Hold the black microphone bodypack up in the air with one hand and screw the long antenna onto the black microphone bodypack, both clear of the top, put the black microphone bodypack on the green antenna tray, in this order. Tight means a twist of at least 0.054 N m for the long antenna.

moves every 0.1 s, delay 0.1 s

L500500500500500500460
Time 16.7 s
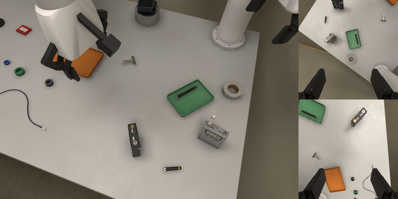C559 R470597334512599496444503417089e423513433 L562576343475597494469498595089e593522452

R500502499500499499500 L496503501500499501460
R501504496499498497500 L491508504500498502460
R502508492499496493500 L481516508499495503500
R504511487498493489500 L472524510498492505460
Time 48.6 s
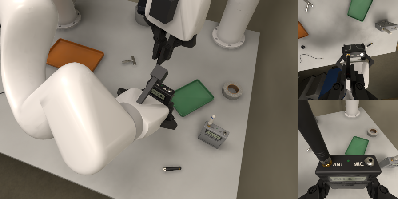C559 R509619324541562567582506444064e437561374 L510584331481597483578504438008e580514430

hold
hold
L500500500496522496500
L500500500492544492500
L500500500490554490500
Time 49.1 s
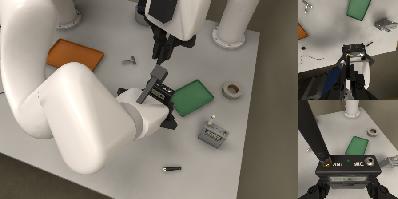C559 R509619324541562567582506443064e437561374 L510584330481597483564499423008e580513429

L500500500489555490500
L500500501489556491500
L500500501489555491500
L499500501489555490500
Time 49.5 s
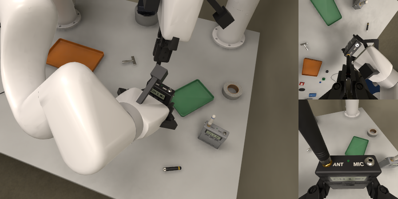C559 R509619324541562567582506443064e437561374 L510584330481597483489481403008e582513428

L499500500489555490500
L500500500490555491500
L500500500490555491500
L500500501489555491500
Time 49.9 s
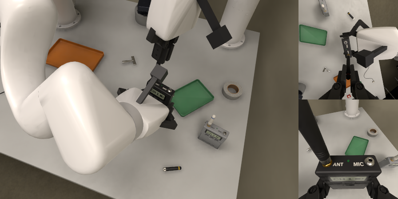C559 R509619324541562567582506443064e437561374 L510584330481597483421475444008e584513426

L500500501489555490500
L500499501489555490500
L500500500490555491500
L500500500490555491500
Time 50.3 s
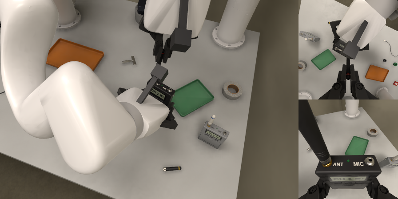C559 R509619324541562566582506444064e437561374 L510584331482597482404486522008e586513425

L500500500489555490500e507500494
L500500501489556490500
L500500500490555491500
L500500500490554491500
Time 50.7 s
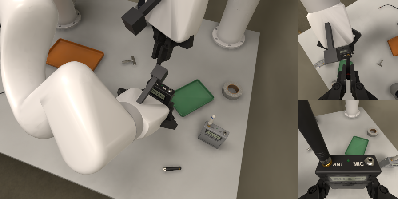C559 R509619324541562566582506443064e437561374 L510584331481597483449506586008e588513423

L500500500490555490500
L500499500490555490500
L500500500490555491500
L500500500489555491500
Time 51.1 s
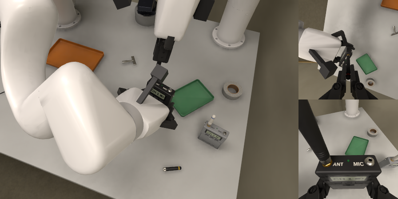C559 R509619324541562567582506443064e437561374 L510584331482597483527522594008e589513422

L500500500489555491500
L500499500490554490500
L500499500490555490500
L500500500489556490500
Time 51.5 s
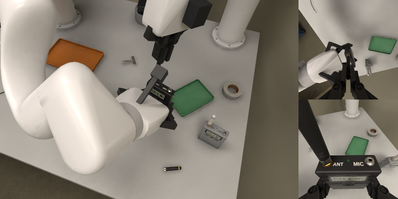C559 R509619324541562567582506443064e437561374 L510584331482597483587524542008e591513421

L500500500489555491500
L500500500489555491500
L500499500490552491510
L500499500493537493509
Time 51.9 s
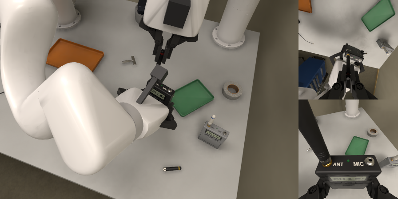C559 R509619324541562567582506443064e437561374 L510584330481597483592511463008e593514419

L500499500496519497500
L500500500499507499500
hold
L500500500500500500500
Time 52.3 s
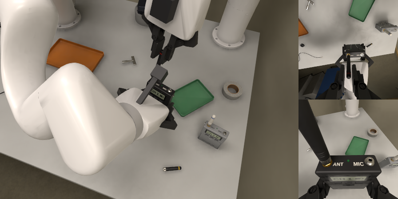C559 R509619324541562567582506443064e437561374 L510584331481597483580505440017e593514419

hold
hold
hold
L500500500504478504500
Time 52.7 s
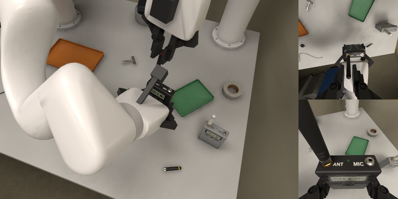C559 R509619324541562567582506443064e437561374 L510584331481597483580505440017e593514419

L500500500509456508500
L500501500511445509500
L500501500511444509500
L499500500511444510500
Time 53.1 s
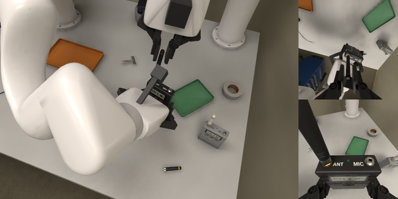C559 R509619324541562567582506443064e437562374 L510584331482597483598520508017e591513421

L500500500510445510500
L500500500510446509500
L500500501511446509500
L500500500511445510500
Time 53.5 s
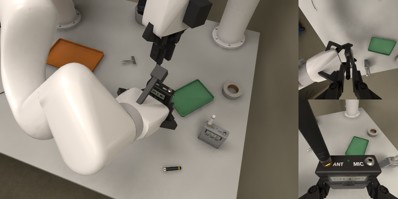C559 R509619324541562567582506443064e437562374 L510584331482597483559525577017e589513422

L500500500511445510500e499500501
L500500500511445510500
L500499500510445509500
L499500501510445509500
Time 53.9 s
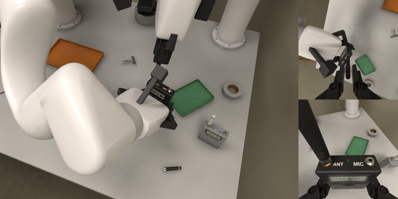C559 R509619324541562567582506443064e437561374 L510584331481597483481514597017e588513423

L500500500510446510500
L501500499511445510500
L500499500511445510500
L500500500511446509500
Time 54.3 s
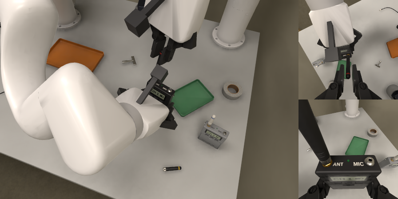C559 R509619324541562567582506443064e437561374 L510584331481597483417494555017e586513425

L500500500511445509500
L500500500510445510500
L500500500510445510500
L500500500511445509500
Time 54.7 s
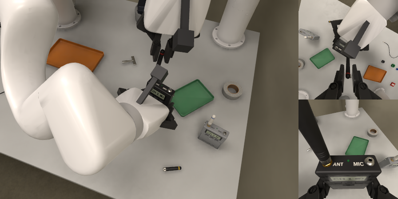C559 R509619324541562567582506443064e437561374 L510584331481597483405477478017e585513426

L500500500511445509500
L500500500510445510500
L500500500510445510500
L499500501511446510500
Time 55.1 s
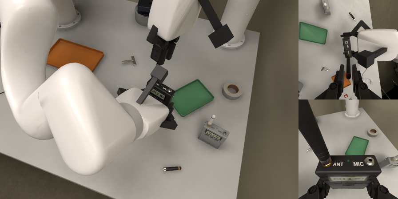C559 R509619324541562567582506443064e437561374 L510584331481597482455476414017e583513428

L500500500511446509500
L501500499511446509500
L499500500511446509500
L500500500511444510500
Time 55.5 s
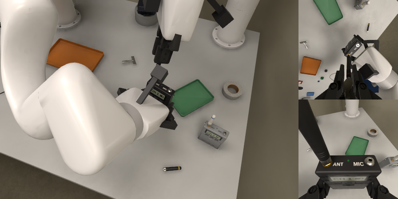C559 R509619324541562567582506443064e437561374 L510584331481597483533490406017e581513429

L500499500509448509483e499500502
L501500500507463506500e500500501
L500500500504481503500
hold
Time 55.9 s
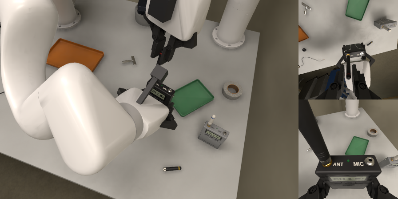C559 R509619324541562567582506443064e437561374 L510584331481597483577504436010e580514429

hold
L500500500500500500500
hold
hold
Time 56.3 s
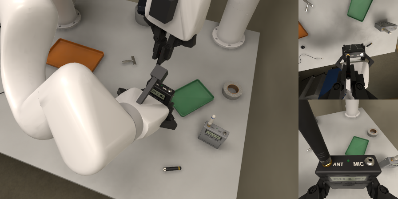C559 R509619324541562567582506443064e437561374 L510584330482597483578504438008e580514429

hold
L500500500496521497500
L500500500492542493500
L499500500490553491500
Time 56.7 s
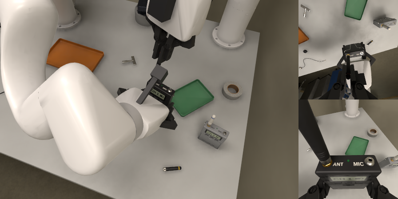C559 R509619324541562567582506443064e437561374 L510584330481597483557497418008e581513429

L499500501489553491500
L500500501490552491500
L500500501490552491500
L499500500490553491500
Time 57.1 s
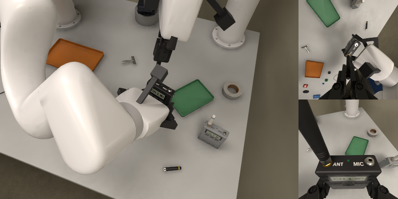C559 R509619324541562567582506444064e437561374 L510584331481597483483479404008e582513428

L499500500490553491500
L500500500490553491500
L500500501490553491500
L500500501490552491500
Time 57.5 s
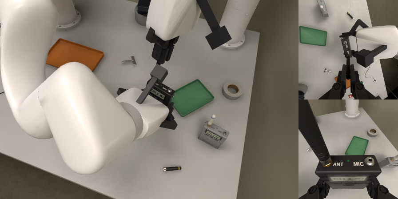C559 R509619324541562567582506443064e437561374 L510584330481597483419475446008e584513426

L500500501490553491500
L500500500490553491500
L500500500490553491500
L500500500490553491500
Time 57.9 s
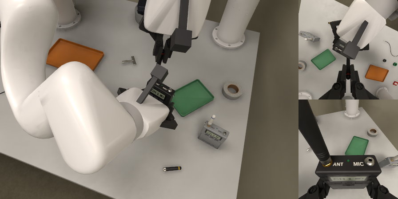C559 R509619324541562566582506443064e437561374 L510584330481597483403485521008e585513425

L500500501490552491500
L500500501490552491500
L500500500490553491500
L500499500490553491500
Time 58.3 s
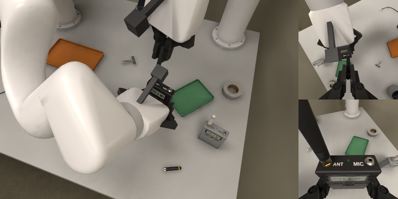C559 R509619324541562566582506443064e437561374 L510584331481597483445504583008e587513424

L500499500490552491500
L500500501490553491500
L500500500490553491500
L500500500490552491500
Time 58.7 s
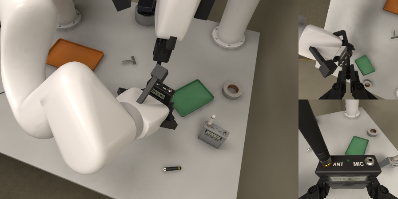C559 R509619324541562567582506443064e437561374 L510584331481597483518521596008e589513423

L500500500490553491500e507500494
L500499500490553491500
R500500501500500500500 L500500500490553491500
L500500500490552491500
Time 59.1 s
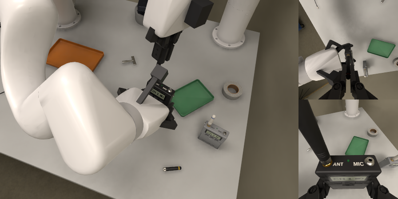C559 R509619324541562567582506443064e437561374 L510584331481597483581525552008e591513421

L500499500490553491500
R500499500 L500499500490552491500
L500499500490550491500
L500500500493536494500
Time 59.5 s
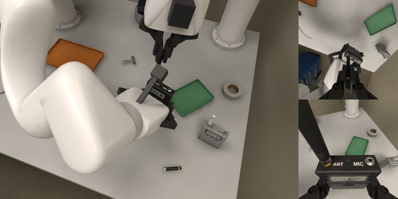C559 R509619324542562566582506443064e437561374 L510584331481597483597515480008e592513420

L500500500496519497500
L500500500498507499500
hold
hold
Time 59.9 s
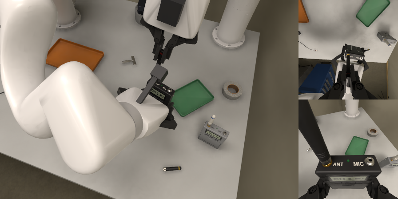C559 R509619324541562567582506443064e437561374 L510584331481597483592511462008e593514419

L500500500497514497500
L500500500495526495500
L500498500496521496500
hold
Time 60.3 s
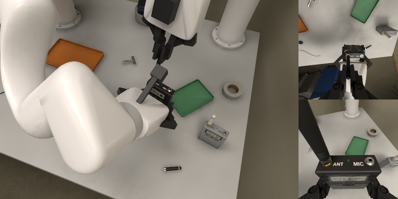C559 R509619324542562567582506443064e437561374 L510584331482597483581505441008e594514419

L500497500
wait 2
L500499500500500500540
R499502500 L500499500500500500540
R499507499 L501495500500501500540
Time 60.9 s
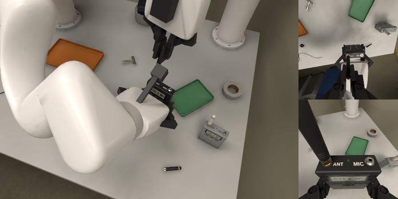C559 R509618324541562567582506443064e437561374 L510584331482597483580505440008e594514419

R499514499 L502490501500501500540
R505518503501502498500e501496502 L502487502500500500538
R512518508501506497500 L503488504
R524514518502510495500 L503488503
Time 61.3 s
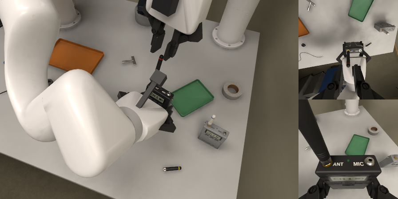C559 R510624325543561567581506442064e437560375 L510580331481597483580505440032e595514420

R534508526503514493500 L503490502
R542502533503516492500 L501494501
R543501534503517493500
R542503533503517493500
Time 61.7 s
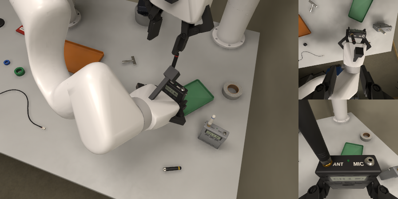C559 R524628336561553559569502428064e435547381 L511576332481597483580505440050e596514420

R539507531504516492500
R529516524503514493500
R519523516502512495500
R510524508502508497500
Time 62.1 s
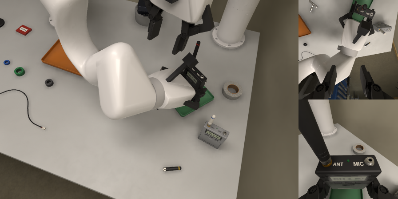C559 R538633347577544547553500415064e436544383 L511576332481597483580505440050e596514420

R505519503501505498500
R501511501
hold
hold
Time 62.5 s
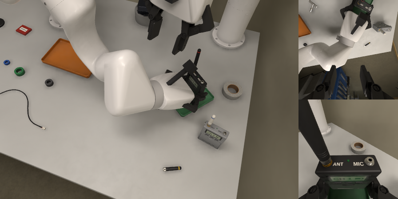C559 R540640349580541543547500412064e436547382 L511576332482597483580505440050e596514420

R500499499
R500500499e503500501
R500503499e504501500
R500506500
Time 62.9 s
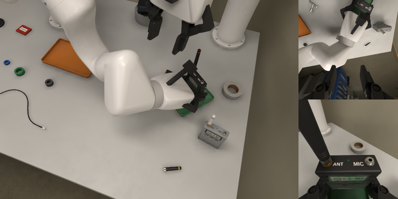C559 R540640348580541543547500412064e436547382 L511576332482597483580505440050e596514420

R500511501
R500514500
R500512500
R500509500
